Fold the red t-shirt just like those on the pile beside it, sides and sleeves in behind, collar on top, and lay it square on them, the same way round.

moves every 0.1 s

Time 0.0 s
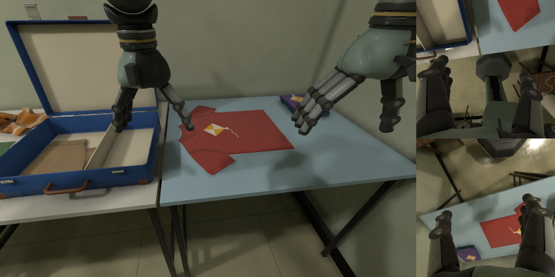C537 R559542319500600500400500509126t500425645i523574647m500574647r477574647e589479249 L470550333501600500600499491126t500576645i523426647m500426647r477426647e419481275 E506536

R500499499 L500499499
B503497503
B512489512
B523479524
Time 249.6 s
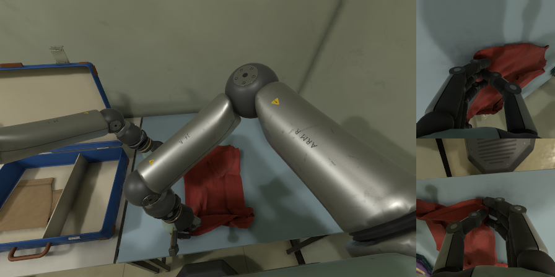C549 R482659289523597498403522488001t500493644i523507646m500511648r477506646e520548319 L460660354548588506573457553000t500502644i523499646m500491649r477499646e386565293 E493549

R499499499i500504501m500495497r500504501 L498498498t500503501i500498501m500508497r500497501
R499499499t500490501i500506500m500501498r500506500 L498498499t500504500i500496500m500503497r500496500
R499497499t500498500i500501500m500501500r500502500 L498497499t500499500i500499500m500504498r500499500
R500489500499499502500t500498499i500504500m500506501r500504500 L498493498499500502500t500503500i500496500m500501498r500496500
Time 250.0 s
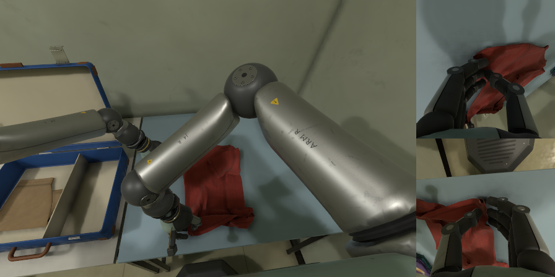C549 R481658289522597498403522488007t500484645i523511646m500510646r477511646e519548319 L458659354547588506573457553000t500506645i523496646m500492648r477495646e385564293 E493549

R501479502499498503500m500504501 L498488498499499503500t500502500i500498500m500502498r500498500
R502474504499497504500t500497500i500506500m500507501r500506500 L498485498499499504500t500505500i500495500m500499498r500495500
R502475504499496505500t500499500i500502500m500502500r500502500 L497484497499499505500t500501500i500499500m500501499r500499500
R503480505499494504500t500496500i500504500m500504500r500504500 L497483498499499506500t500504500i500496500m500497499r500496500
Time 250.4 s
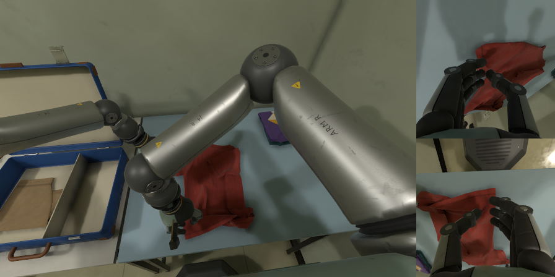C549 R481648291516599497403515482014t500483645i523515646m500515647r477515646e526541322 L457653353541591505575463555000t500509645i523492646m500492646r477492646e384560293 E493549

R505485506499491503500t500498500i500501500m500501500r500501500e513484502 L497484498498498506500t500502500i500498500m500499500r500499500
R508487507499489503500t500495500i500505500m500505500r500505500 L497485497498497505500t500505500i500495500m500495500r500495500
R512488507499488503500t500499500i500501500m500502500r500502500 L496487497499497505500t500502500i500498500m500499500r500499500
R516489508500488502500t500496500i500504500m500505500r500505500 L496488496499496504500t500504500i500496500m500496500r500496500
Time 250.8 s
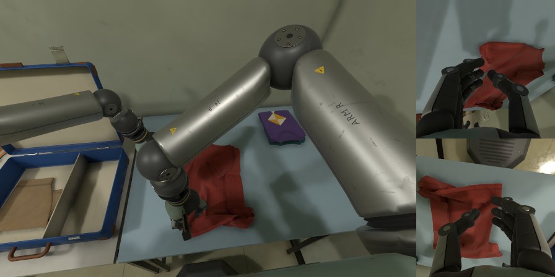C549 R485642295512599498407511466021t500480645i523518646m500519646r477519646e533535323 L455647352534594505575470559006t500513645i523489646m500489646r477489646e385555294 E493549

R519490509500487502500t500498500i500501500m500501500r500501500 L498489496499494503500t500502500i500499500m500499500r500499500
R523490510499486503500t500495500i500505500m500504500r500504500 L497490496498493503500t500505500i500495500m500495500r500495500
R526490511499486503500t500498500i500502500m500501500r500501500 L497490496498493502500t500502500i500499500m500498500r500498500
R529492511499486503500t500496500i500504500m500504500r500504500 L497489495499493502500t500504500i500496500m500496500r500495500
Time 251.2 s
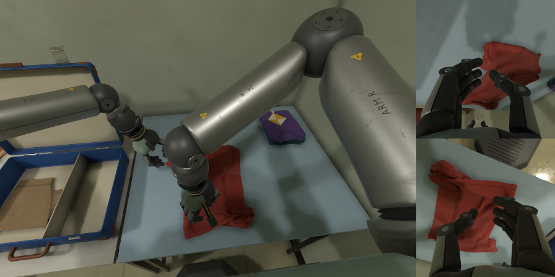C549 R495638300508600500416507447027t500477645i523522646m500521647r477522647e546530324 L453642350530595506569474568013t500516645i523486646m500485646r477485646e384553293 E493549

R530493511499486503500t500499500i500501500m500502500r500501500 L497489495499493503500t500502500i500498500m500499500r500499500
R531493512499485503500t500496500i500504500m500505500r500505500e542490498 L497489495498492503500t500505500i500495500m500496500r500496500
R532494513500485503500t500499500i500501500m500501500r500501500 L497490494498492502500t500502500i500498500m500498500r500499500
R531495513500485504500t500495500i500504500m500504500r500504500 L497490493499492502500t500504500i500496500m500495500r500496500
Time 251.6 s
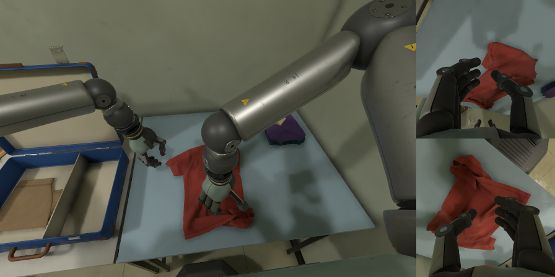C549 R508636306503600500430502429033t500474645i523525646m500525647r477525647e564526324 L451638348526596507561478576019t500520645i523482646m500482646r477483646e382551292 E493549

R531495512499485503500t500499500i500501500m500501500r500501500 L497490494499492503500t500501500i500499500m500498500r500498500
R530495513499485502500t500495500i500504500m500504500r500504500 L497491494498493503500t500504500i500496500m500496500r500495500
R528497513500485501500t500499500i500501500m500501500r500501500 L498492493498493502500t500502500i500499500m500499500r500498500
R527497513500484500500t500496500i500504500m500504500r500504500e529496489 L498492492499492502500t500505500i500496500m500496500r500496500
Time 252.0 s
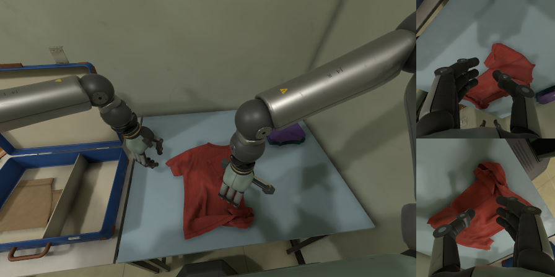C549 R521634312500600500448500415039t500471645i523527647m500528647r477527647e583525319 L449635346522597508553482583025t500522645i523479646m500479646r477479647e381549291 E493549

R526496513500485500500t500499500i500501500m500501500r500501500e526495488 L497492493499492502500t500501500i500499500m500499500r500499500
R527497513500485500500t500496500i500504500m500504500r500504500 L497493493498493503500t500504500i500495500m500496500r500496500
R528498513500485500500t500499500i500501500m500501500r500501500 L498494493498493503500t500501500i500498500m500499500r500499500
R528498513500486500500t500496500i500504500m500504500r500504500 L499495492499493502500t500505500i500495500m500496500r500496500e501492500
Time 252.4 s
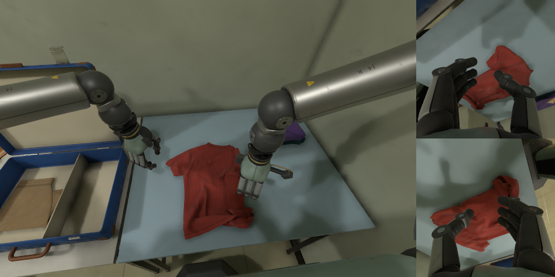C549 R533634319500600500469500405044t500468645i523530647m500530647r477530647e595524314 L448632343517598507543486589031t500525645i523476647m500476646r477476647e381547291 E493549

R527497514500486500500t500499500i500501500m500501500r500501500e527510488 L499495492499493502500t500501500i500499500m500499500r500499500e502490499
R526498513500486499500t500496500i500503500m500503500r500503500e525513489 L498495492499494502500t500504500i500496500m500496500r500496500e502491501
R525499512500487499500t500499500i500501500m500501500r500501500e521507488 L498497492499494502500t500501500i500499500m500499500r500499500e502492502
R524498512500488500500t500497500i500503500m500502500r500503500 L499497493499494502500t500504500i500496500m500495500r500496500e502492501
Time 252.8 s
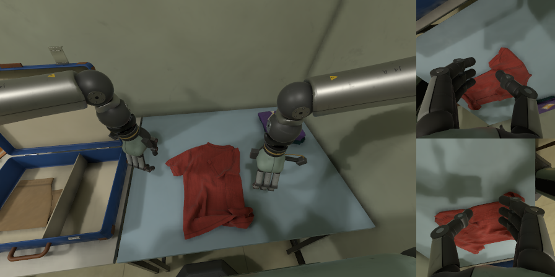C549 R544633325500600500489500401048t500466645i523532647m500532647r477532647e607527308 L447631340513599508535488593037t500528645i523473647m500474647r477473647e381543290 E493549

R523498512501488500500t500499500i500501500m500501500r500501500 L499497492498494502500t500501500i500499500m500499500r500499500e503493502
R522499511501489500500t500498500i500502500m500502500r500502500 L499497493498494502500t500504500i500496500m500496500r500496500e502496502
R521499510500489500500m500501500r500501500 L500498493499495501500t500501500i500499500m500499500r500499500e502496501
R520499510500490500500t500498500i500502500m500502500r500502500 L500499494499495501500t500504500i500496500m500496500r500496500e502495501
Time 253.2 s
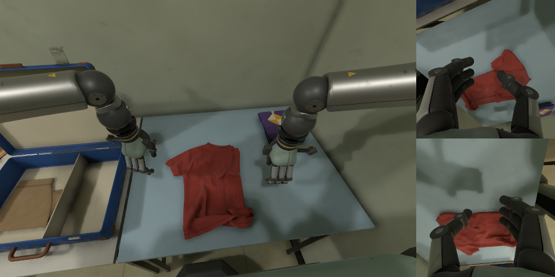C549 R554633330500600500506500400051t500465645i523534647m500534647r477534647e614528302 L447630337511599506527491596042t500531645i523470647m500471647r477471647e382540291 E493549

R518499508500492500500 L500499494499496501500t500506500i500495500m500494500r500494500e504494502
R511499505500495499500 L500499496500498501500i500495500
hold
hold
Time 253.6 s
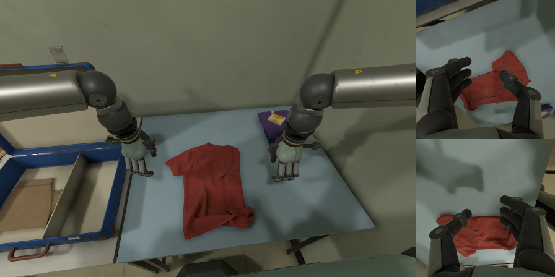C549 R558633332500600500512500401053t500464645i523535647m500535647r477535647e616529300 L447630336509599506524492597053t500536645i523466647m500465647r477465647e382538291 E493549

hold
hold
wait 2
L499499499
hold
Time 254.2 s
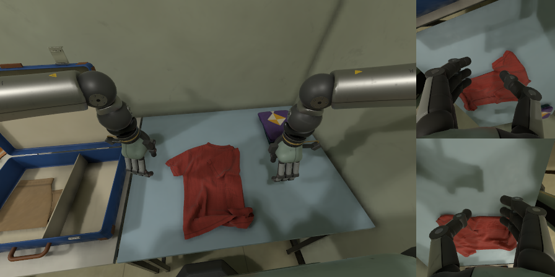C549 R558633332500600500512500401053t500464645i523535647m500535647r477535647e616529300 L447630336509599506524492597053t500536645i523465647m500465647r477465647e382538291 E493549

hold
hold
R495499505502500500500t500498500i500501500m500501500r500501500 L505500493500498500500t500499500i500501500m500501500r500501500
R490499511503501500500i500502500e493504508 L511500488499496501500t500498500i500502500m500502500r500502500e507496507
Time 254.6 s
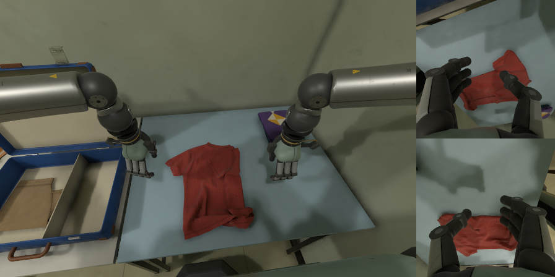C549 R557632334500600502512501401054t500463645i523535646m500535647r477535647e615528301 L448630334509599506522492597053t500536645i523465647m500465647r477465647e382538291 E493549

R488500514503502500500t500497500m500502500r500502500 L514501486499495501500i500501500m500501500r500501500e511495508
R488501515503502500500t500498500 L516501485499494501500t500493499i500503500m500503500r500503500
R487501516504501501500t500497500i500502500m500503500r500503500 L516502484499494501500t500497500i500503500r500503500
R485502517505502501500t500499500m500502500r500502500 L516503482499494501500t500496500e513497509
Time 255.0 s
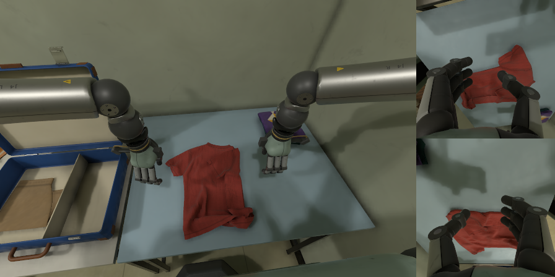C549 R551633341500600506509506401058t500461645i523537646m500537647r477537647e611530305 L455632328507600505514494599046t500532645i523468647m500468647r477468647e387537294 E493549

R484503518505502500500t500497500i500503500m500503500r500503500 L517504481498493502500t500490498i500506499m500506499r500506499e516496511
R484503519505502500500t500498500i500502500m500502500r500501500 L518505481498493502500t500497500i500503500m500503500r500503500e517500512
R485504520505502500500t500496500i500504500m500503500r500503500e486508513 L518507480498493501500t500498500i500504500m500505500r500504500e516503511
R485505520505502500500t500498500i500502500m500501500r500501500e487513513 L518508480499492501500t500497500i500502500m500502500r500502500e518500511
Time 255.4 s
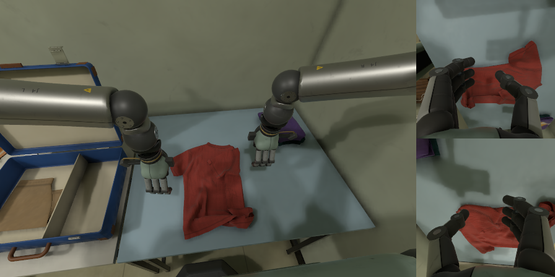C549 R544635351500599513506513401063t500459645i523540646m500540647r477539647e604531311 L463634320504600503503497600038t500527644i523472646m500472646r477472647e394537299 E493549

R484506520505502501500t500496500i500504500m500504500r500504500 L517508480499492502500t500500501i500501500m500501500r500501500e520501512
R484506520506502501500t500499500i500501500m500502500r500502500 L517509480498493502500t500497500i500503500m500503500r500504500e519504512
R485506520506503500500t500496500i500504500m500504500r500505500 L517510480498493501500t500497500i500505500m500504500r500505500
R485506520505503500500t500498500i500501500m500501500r500502500 L516510480498492501500t500497500m500504500
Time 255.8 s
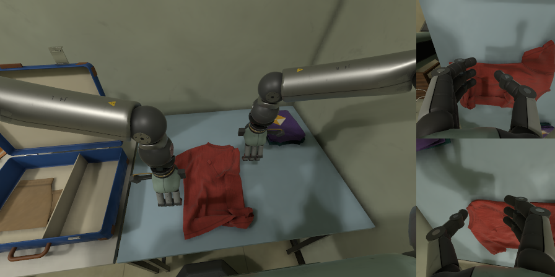C549 R537638360500598521502521402069t500456645i523543646m500543647r477543647e597534316 L471639311501600501491499600032t500525645i523476646m500475646r477476646e402538304 E493549

R485507520504502500500t500496500i500504500m500503500r500504500 L516510479498494501500i500501500m500501500r500501500
R485508521504501500500m500503500r500502500 L516512478499496500500t500493498i500502499m500503499r500503499
R485510521 L516514477499496500500t500499500i500501500m500502500r500501500
R484511522i500501500 L516515477499497500500t500497499i500502500r500502500
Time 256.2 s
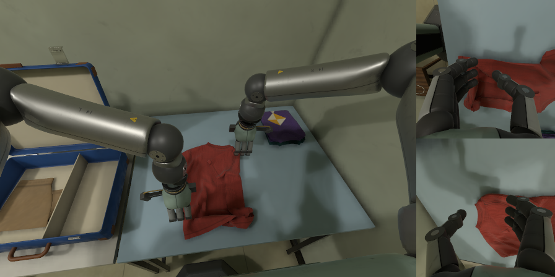C549 R530643370500597525500525403074t500453645i523545646m500545647r477545647e589538320 L478645302500600499484501599026t500521644i523478646m500478646r477478646e411543308 E493549

R485513521 L514516480499497499500t500502501i500500501m500500501r500500501
R487514519 L511518482498497499500t500502501m500500501
R491515514 L507518487498497499500
R493516510 L504517493i500501500m500501500
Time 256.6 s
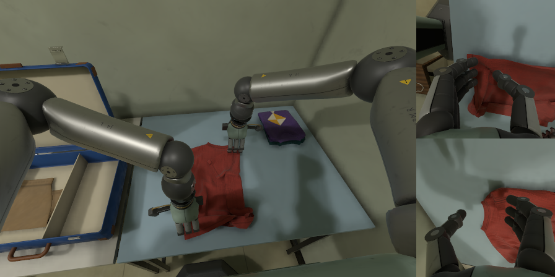C549 R525650378500597524500524403074t500453645i523545646m500545647r477545647e580543324 L483653295501600496479504598027t500522645i523478647m500478647r477478647e417551310 E493549

R497516506 L502518496500499500500i500501500
R499516502 L501518498
R500516501 L500518499e503511500
R500515500 L499516499e500509500
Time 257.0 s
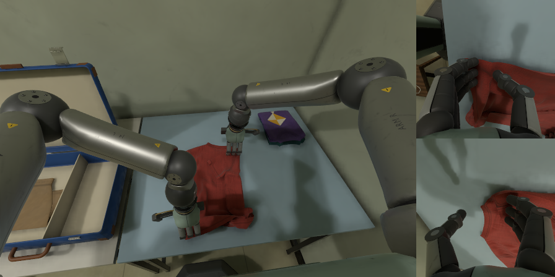C549 R525658379500597525500525403075t500453645i523545646m500545647r477545647e577549325 L483662295501600496479504598027t500523645i523478647m500478647r477478647e419557311 E493549

R499509499 L500509499e499506500
L499503499
hold
R500499499
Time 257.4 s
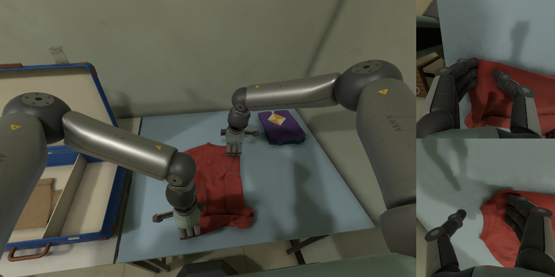C549 R525659379500597525500525403075t500453645i523545646m500545647r477545647e577550326 L483663295501600496479504598027t500523645i523478647m500478647r477478647e419558311 E493549

hold
R500500499 L500499499502500500500
R500500499 L500499498507500501500
R500501499 L500499497511500502500
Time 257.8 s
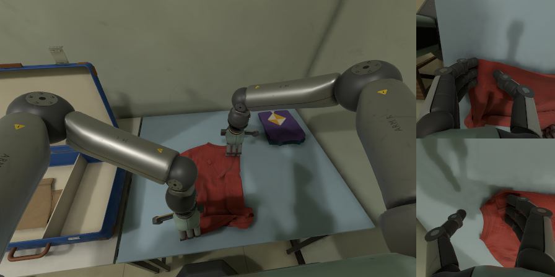C549 R525659379500597525500525403075t500453645i523545646m500546647r477545647e577550326 L483663295500600503479497598027t500523645i523478647m500478647r477478647e420558311 E493549

R500502499 L501499497512500503500
R499501500 L500499498510500503500
R498501502500498500500r500501500 L500499498505500501500
R497501505501497500500 L499500499
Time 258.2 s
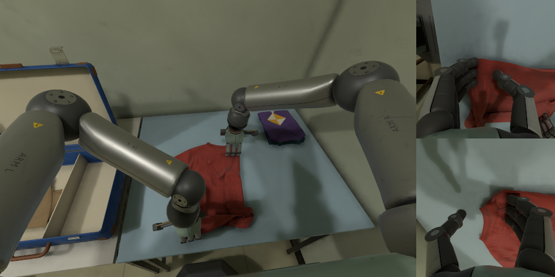C549 R524660380499597524502524403075t500453645i523546646m500546646r477545646e576550326 L483662295497599514479485597026t500523645i523478647m500478647r477478647e428558313 E493549

R496501506501498500500
R496501507501497500500 L498500499
R496500508501497500500 L498500499
R496500508501497500500m500499500 L498500499
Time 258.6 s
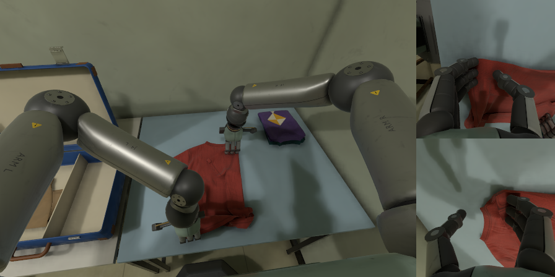C549 R522660384498597524506525403075t500453645i523546646m500546646r477546646e574551326 L482663295497599514479485597026t500523645i523478647m500479647r477478647e427558313 E493549

R495501508502496500500 Lr500500499
R495500509502496500500e492499502 L498500498m500499500
R496500509501496500500 L498500498
R495501509501496500500 L498500499
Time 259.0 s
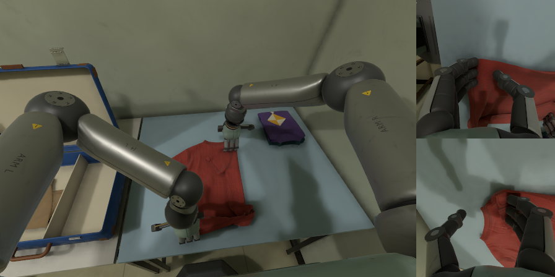C549 R520660388497597525512525404075t500453645i523546646m500546646r477546646e571551327 L482663294497599514479485597026t500523645i523478647m500479646r477479646e427558313 E493549

R496501508502496500500 L498500499r500500501
R496500508502497500500
R495500508501497500500i500499501r500499501 L498500498
R495501508501497500500
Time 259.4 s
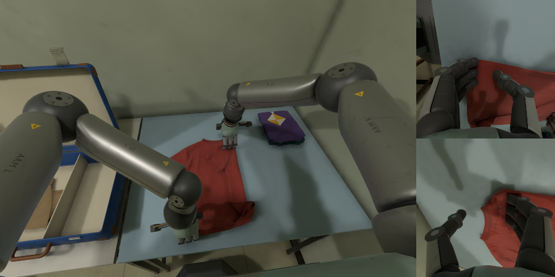C549 R518660392495597526517526405075t500453645i523546647m500546646r477546647e568552327 L481663294497599514479485597026t500523645i523479647m500478646r477479647e426558313 E493549

R496500507501497500500m500499501 L498500499
R497501506501497500500 Lr500499500
R497501506502497500500i500499500r500499500 L499500499
R497500505m500499500 L499500499
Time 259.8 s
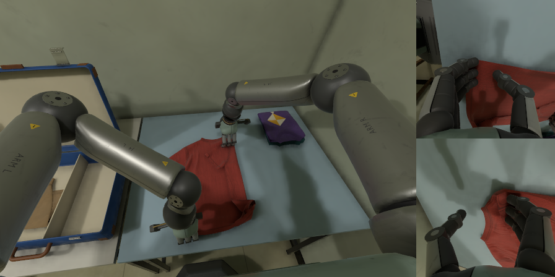C549 R517660394494596526521527406075t500453645i523546647m500546647r477546647e566552328 L481663294497599514479485597026t500523645i523479647m500478646r477479646e426558313 E493549

Lr500499500
hold
R500501499
hold
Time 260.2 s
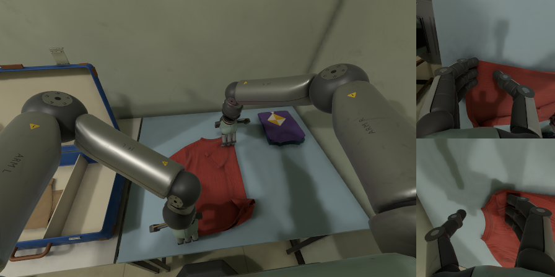C549 R517660395494596526521527406074t500453645i523546647m500545647r477545647e565552328 L481663294497599514479485597026t500523645i523479647m500478646r477478646e426558313 E493549

hold
Ri500499499 Lm500499501
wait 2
Rm500501500
Lr500499501
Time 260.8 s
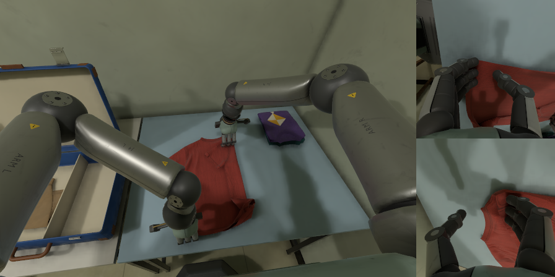C549 R517660395494596526521527406074t500453645i523545646m500545647r477545647e565552328 L481663294497599514479485597026t500523645i523479647m500479647r477478646e426558313 E493549

L499498499500501500500m500498500
L499493499499504500500
Ri500500501r500500499 L500489500499506500500
L501488500499506500500m500501500r500501500
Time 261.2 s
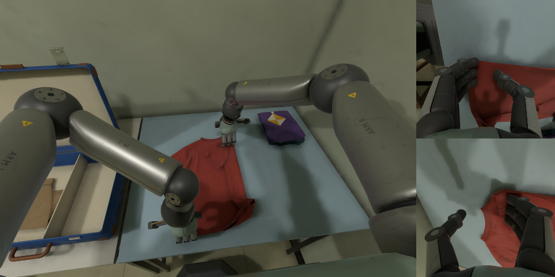C549 R517660395494596526521527406074t500453645i523545646m500545647r477545646e565552328 L481660294498599513485487598028t500523645i523479647m500477647r477477647e425556312 E493549

Ri500500501r500501500 L501488500498506500500r500501499
Rm500501499 L501489501498507500500
L501490501498508500500t500502500i500498500m500499500r500499500
L501491501498511500500r500498500
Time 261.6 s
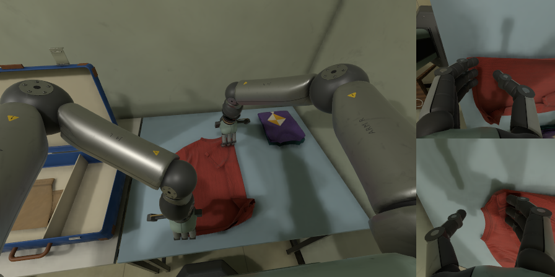C549 R517660395494596527521527406075t500453645i523545647m500546646r477546646e565552328 L481656295499599510497490599028t500523645i523478647m500478647r477478647e422552312 E493549

L501491500498514500500t500503500i500498500m500498500
L502491501498515499500t500503500i500497500m500497500r500497500
Rm500500501 L503491502498516499500i500498500m500498500r500498500
L505492502499516499500t500504500i500496500m500496500r500496500
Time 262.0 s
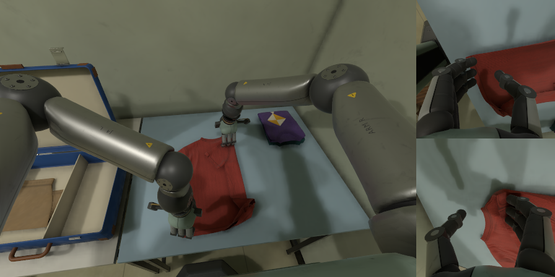C549 R517660395495596527521527406075t500453645i523545647m500546646r477546646e565552328 L482652295502600507520493598033t500526645i523475647m500475647r477475647e419549311 E493549

L506492502499516499500t500502500i500498500m500498500r500498500e497489499
L506491502498516500500t500504500i500496500m500496500r500496500e498490499
L507492503498516500500t500502500i500498500m500499500r500498500e499494499
Ri500500499 L507492503498516499500t500505500i500496500m500496500r500495500e498493499
